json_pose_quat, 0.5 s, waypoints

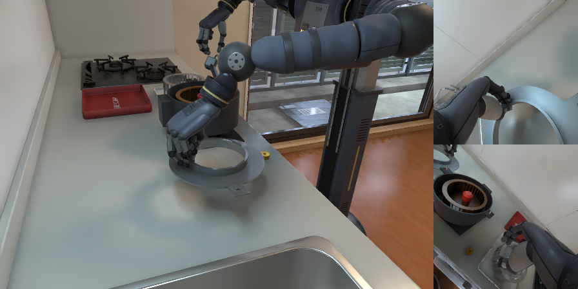R 417 -124 204, 0 0 -100, 98 22 0, 33, tips 15 23 124, 24 70 125, 7 71 126, -10 40 66, -22 39 60. L 641 388 99, -5 -1 -100, -100 -1 5, 0, tips 15 -42 124, 24 -52 125, 6 -52 125, -10 -43 56, -22 -42 51. Base. Camera 785 979 454, -29 -83 -47, -95 32 2
{"right": {"position": [0.417, -0.124, 0.204], "rotation": [0.001, -0.625, -0.781, -0.001], "gripper": 0.033, "thumb": [0.015, 0.023, 0.124], "index": [0.024, 0.070, 0.125], "middle": [0.007, 0.071, 0.126], "ring": [-0.010, 0.040, 0.066], "little": [-0.022, 0.039, 0.060]}, "left": {"position": [0.641, 0.388, 0.099], "rotation": [0.020, 0.710, -0.704, -0.015], "gripper": 0.000, "thumb": [0.015, -0.042, 0.124], "index": [0.024, -0.052, 0.125], "middle": [0.006, -0.052, 0.125], "ring": [-0.010, -0.043, 0.056], "little": [-0.022, -0.042, 0.051]}, "base": [0.000, 0.000, 0.000]}

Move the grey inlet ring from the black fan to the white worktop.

{"right": {"position": [0.417, -0.125, 0.205], "rotation": [0.000, -0.625, -0.780, -0.002], "middle": [0.007, 0.070, 0.126], "ring": [-0.010, 0.040, 0.065], "little": [-0.021, 0.040, 0.059]}, "left": {"position": [0.640, 0.387, 0.042], "rotation": [0.021, 0.710, -0.703, -0.015], "thumb": [0.023, -0.092, 0.085], "index": [0.016, -0.024, 0.107], "middle": [0.004, -0.026, 0.106]}}
